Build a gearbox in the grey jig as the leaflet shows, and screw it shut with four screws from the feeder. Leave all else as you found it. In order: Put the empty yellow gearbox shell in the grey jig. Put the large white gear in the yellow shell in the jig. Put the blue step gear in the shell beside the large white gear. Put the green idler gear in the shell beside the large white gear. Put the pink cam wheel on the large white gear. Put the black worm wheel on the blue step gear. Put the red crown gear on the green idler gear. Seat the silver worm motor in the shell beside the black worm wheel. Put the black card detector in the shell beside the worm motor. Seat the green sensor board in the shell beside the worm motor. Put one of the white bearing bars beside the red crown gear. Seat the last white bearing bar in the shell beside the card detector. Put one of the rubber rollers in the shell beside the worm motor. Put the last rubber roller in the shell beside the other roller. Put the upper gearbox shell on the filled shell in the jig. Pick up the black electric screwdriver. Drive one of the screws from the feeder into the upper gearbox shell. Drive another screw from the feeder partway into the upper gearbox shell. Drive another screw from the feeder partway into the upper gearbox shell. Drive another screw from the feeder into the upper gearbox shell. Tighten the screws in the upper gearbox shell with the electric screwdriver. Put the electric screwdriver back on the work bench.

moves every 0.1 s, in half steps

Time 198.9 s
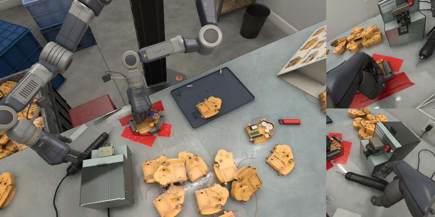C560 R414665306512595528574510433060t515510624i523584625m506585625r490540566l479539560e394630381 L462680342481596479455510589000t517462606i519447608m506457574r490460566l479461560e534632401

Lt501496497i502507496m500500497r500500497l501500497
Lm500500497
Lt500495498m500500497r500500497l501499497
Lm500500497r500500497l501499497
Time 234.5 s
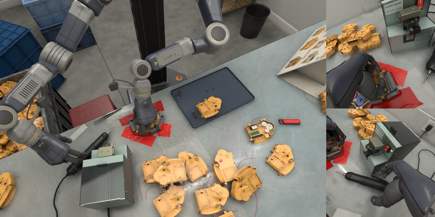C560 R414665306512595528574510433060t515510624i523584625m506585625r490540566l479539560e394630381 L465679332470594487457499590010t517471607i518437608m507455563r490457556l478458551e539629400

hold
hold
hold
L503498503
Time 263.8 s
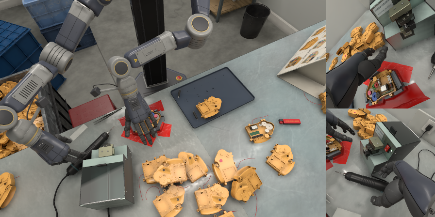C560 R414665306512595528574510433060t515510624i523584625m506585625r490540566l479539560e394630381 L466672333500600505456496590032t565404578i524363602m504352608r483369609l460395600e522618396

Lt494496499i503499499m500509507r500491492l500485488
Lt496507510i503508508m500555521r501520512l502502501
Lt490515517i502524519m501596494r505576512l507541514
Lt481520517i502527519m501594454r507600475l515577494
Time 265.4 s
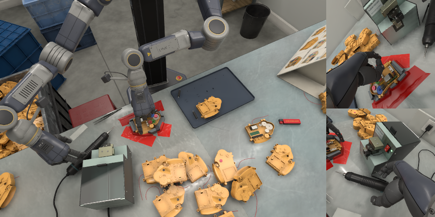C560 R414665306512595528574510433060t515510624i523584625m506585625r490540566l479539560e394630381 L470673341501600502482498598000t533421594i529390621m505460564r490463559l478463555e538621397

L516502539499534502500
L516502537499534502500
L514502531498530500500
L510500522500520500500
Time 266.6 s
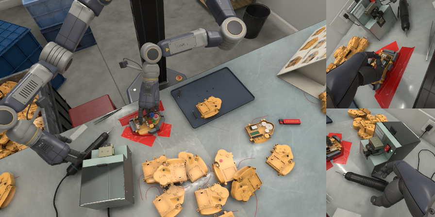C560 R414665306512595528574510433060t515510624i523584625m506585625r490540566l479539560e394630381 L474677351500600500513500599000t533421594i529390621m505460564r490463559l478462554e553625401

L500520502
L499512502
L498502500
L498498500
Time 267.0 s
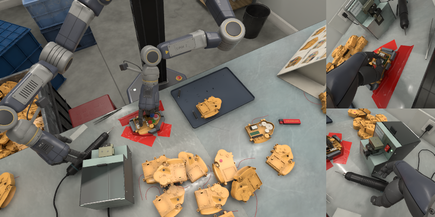C560 R414665306512595528574510433060t515510624i523584625m506585625r490540566l479539560e394630381 L473679351500600500513500599000t533421594i529390621m505460564r490463559l478462554e553626402

L498498500
L498498500
L498498500
L498496500
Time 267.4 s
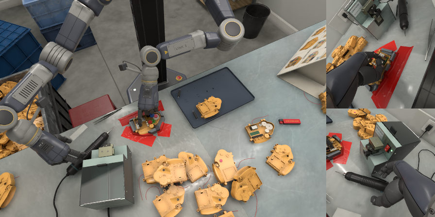C560 R414665306512595528574510433060t515510624i523584625m506585625r490540566l479539560e394630381 L473679350500600500513500599000t533421594i529390621m505460564r490463559l478462554e552626402

hold
L500496502
L500496502
L500494502
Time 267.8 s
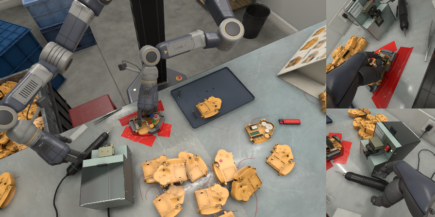C560 R414665306512595528574510433060t515510624i523584625m506585625r490540566l479539560e394630381 L472678350500600500513500599000t533421594i529390621m505460564r490463559l478462554e552626401

L500494502
hold
L500496502
hold
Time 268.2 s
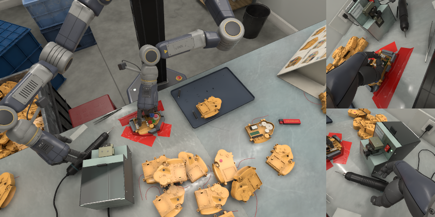C560 R414665306512595528574510433060t515510624i523584625m506585625r490540566l479539560e394630381 L472678350500600500513500599000t533421594i529390621m505460564r490463559l478462554e552626401

hold
hold
L503498505
L506500507
L505502505
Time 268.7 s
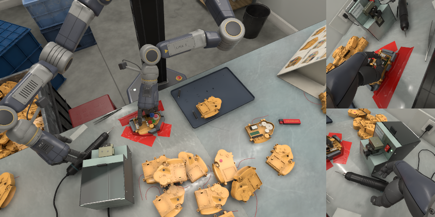C560 R414665306512595528574510433060t515510624i523584625m506585625r490540566l479539560e394630381 L473678351500600500513500599000t533421594i529390621m505460564r490463559l478462554e552626401

L503502503
L503504503
L500504502
L498502500
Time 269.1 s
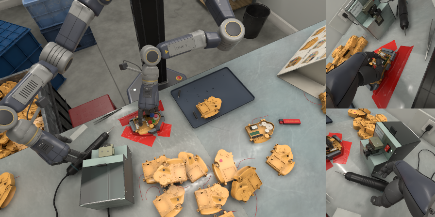C560 R414665306512595528574510433060t515510624i523584625m506585625r490540566l479539560e394630381 L473679351500600500513500599000t533421594i529390621m505460564r490463559l478462554e553627402

L496500501
L496498501
L496498499
hold
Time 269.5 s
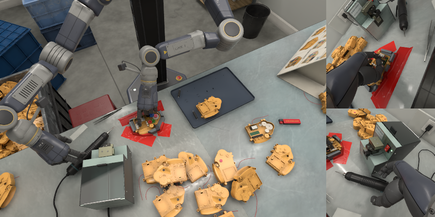C560 R414665306512595528574510433060t515510624i523584625m506585625r490540566l479539560e394630381 L472679350500600500513500599000t533421594i528390621m505460564r490463559l478462554e551627401

hold
hold
hold
hold
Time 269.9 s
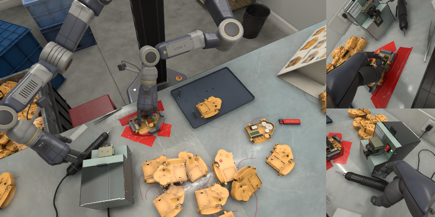C560 R414665306512595528574510433060t515510624i523584625m506585625r490540566l479539560e394630381 L472679350500600500513500599000t533421594i528391621m505460564r490463559l478462554e551627401

hold
L500496502
L500494502
L501494504i501499500
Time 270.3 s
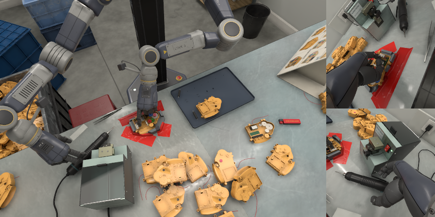C560 R414665306512595528574510433060t515510624i523584625m506585625r490540566l479539560e394630381 L472678350500600500513500599000t533421594i528391621m505460564r490463559l478462554e551626401

hold
L502496501
L500494502
L500494502
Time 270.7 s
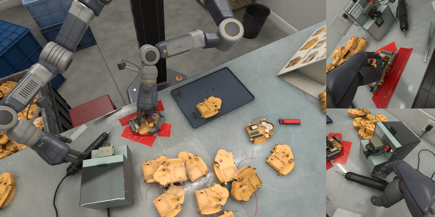C560 R414665306512595528574510433060t515510624i523584625m506585625r490540566l479539560e394630381 L472677350500600500513500599000t533421594i529390622m505460564r490463559l478462554e551626401

L500496502
L500496502
L498496500
L498496500
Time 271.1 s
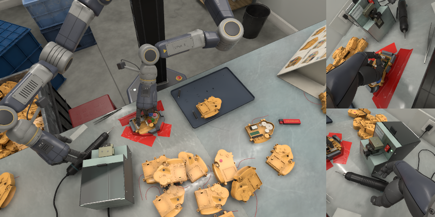C560 R414665306512595528574510433060t515510624i523584625m506585625r490540566l479539560e394630381 L472677350500600500513500599000t533421594i529390621m505460564r490463559l478462554e551626401

hold
Li499500500
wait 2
L505496505
L508494508500496500500
L504496507500490500500
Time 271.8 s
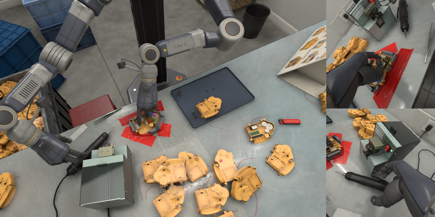C560 R414665306512595528574510433060t515510624i523584625m506585625r490540566l479539560e394630381 L472676350500600500512500599000t533421594i528390621m505460564r490463559l478462554e552626401

L496498507500486500500e484496494
L493498506500484500500
L493498506498484500500
L493500506498484500500
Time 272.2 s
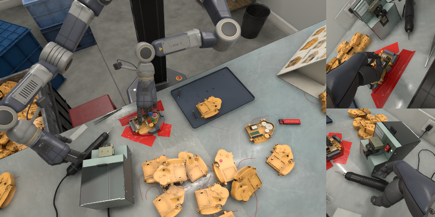C560 R414665306512595528574510433060t515510624i523584625m506585625r490540566l479539560e394630381 L471676351499600500500500600000t533421594i528390621m505460564r490463559l478462554e548626400

L493500506500484500500
L493498506500484498500
L493498506500484498500
L495498505500486500500
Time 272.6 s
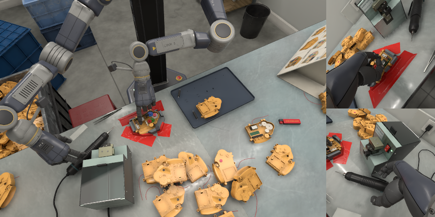C560 R414665306512595528574510433060t515510624i523584625m506585625r490540566l479539560e394630381 L469676352500600500488500599000t533421594i528390621m505460564r490463559l478462554e543626399

L497500505500490500500
L499500504500494500500
hold
hold
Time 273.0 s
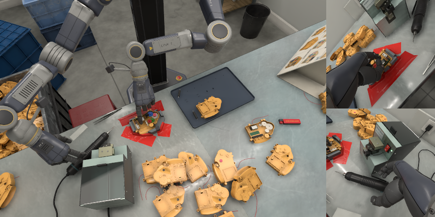C560 R414665306512595528574510433060t515510624i523584625m506585625r490540566l479539560e394630381 L469676353500600500483500598000t533421594i528390621m505460564r490463559l478462554e541626399

hold
L500500500
L500504500
L500504502
L500504502
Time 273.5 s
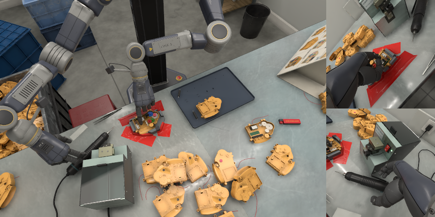C560 R414665306512595528574510433060t515510624i523584625m506585625r490540566l479539560e394630381 L469677352500600500483500598000t533421594i528390621m505460564r490463559l478462554e541627399

L500504500
L500506502
L500506502
L500504502
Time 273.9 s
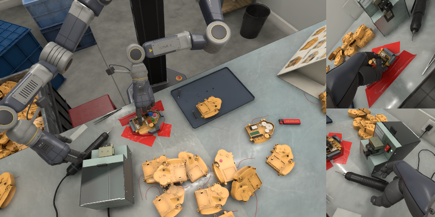C560 R414665306512595528574510433060t515510624i523584625m506585625r490540566l479539560e394630381 L468679352500600500483500598000t533421594i528390621m505460564r490463559l478462554e540627399

L499502502
L498500500
L496500499e495492495
L496498499
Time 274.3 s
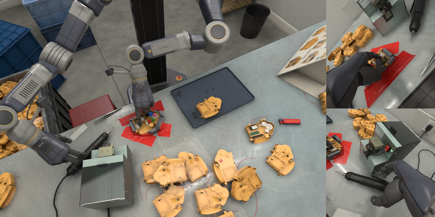C560 R414665306512595528574510433060t515510624i523584625m506585625r490540566l479539560e394630381 L467679352500600500483500598000t533421594i528390621m505460564r490463559l478462554e540627399

L496498499
L496498501
hold
L500498502i501500500
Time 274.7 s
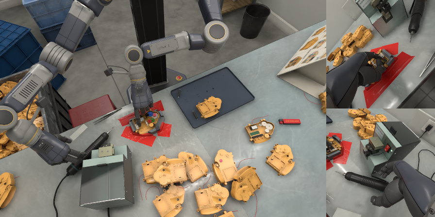C560 R414665306512595528574510433060t515510624i523584625m506585625r490540566l479539560e394630381 L467679351500600500483500598000t533421594i528390621m505460564r490463559l478462554e539626399

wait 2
Li501500500
L500498502
hold
L500496502i501500499
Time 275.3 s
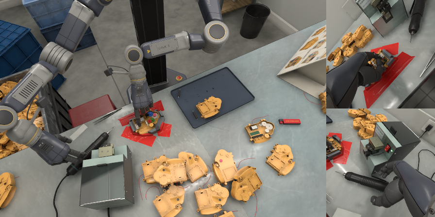C560 R414665306512595528574510433060t515510624i523584625m506585625r490540566l479539560e394630381 L467679351500600500482500598000t533421594i528390622m505460564r490463559l478462554e539626399

hold
L500496502
L500496502i501500500
L500496502i501501500
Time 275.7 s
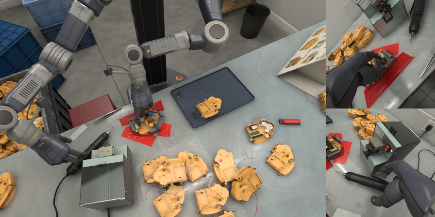C560 R414665306512595528574510433060t515510624i523584625m506585625r490540566l479539560e394630381 L467679351500600500482500598000t533421594i528391621m505460564r490463559l478462554e539626399

L500496502
Li501501500
Li501501501
hold
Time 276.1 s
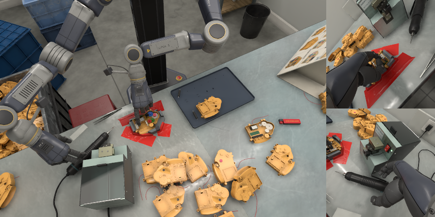C560 R414665306512595528574510433060t515510624i523584625m506585625r490540566l479539560e394630381 L467678351500600500483500598000t533421594i529392621m505460564r490463559l478462554e539626399

hold
Li501498500
Li501497499
hold
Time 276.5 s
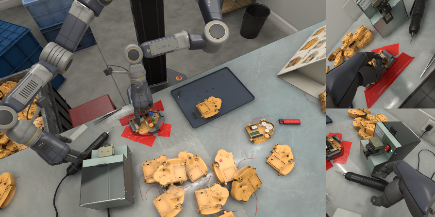C560 R414665306512595528574510433060t515510624i523584625m506585625r490540566l479539560e394630381 L467678351500600500482500598000t533421594i529392622m505460564r490463559l478462554e539626399

L505496505i501497499
L507494504i501497499
L505494503500494500500i500499500
L501496504500490500500i499501500
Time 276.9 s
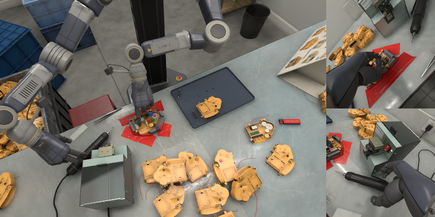C560 R414665306512595528574510433060t515510624i523584625m506585625r490540566l479539560e394630381 L468677352500600500481500598000t533421594i530389621m505460564r490463559l478462554e539626399

L497496503500488500500
L494496501500486500500
L494498501500486500500
L494498501500486500500
